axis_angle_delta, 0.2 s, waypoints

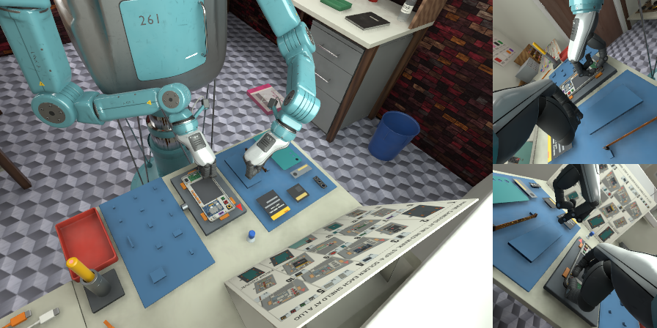R 348 -39 21, 0 -1 -100, 100 0 0, 0, tips 18 35 106, 19 55 108, 7 44 69. L 440 65 51, 0 0 -100, -9 100 0, 0, tips 21 -44 80, 17 -47 124, 6 -44 74. Base. Camera 761 -257 641, -47 42 -77, 58 81 9

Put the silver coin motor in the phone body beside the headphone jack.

right position: 0.0 0.0 -0.2; rotation: 0.69 -0.42 -0.59 0.7; thumb: 0.0 0.2 -0.1; index: 0.0 -0.2 -0.1; middle: 0.0 0.0 0.1
left position: 0.0 0.1 0.0; thumb: 0.0 0.0 0.0; index: 0.0 0.0 0.0; middle: 0.0 0.0 0.0
base: 0.0 0.0 0.0
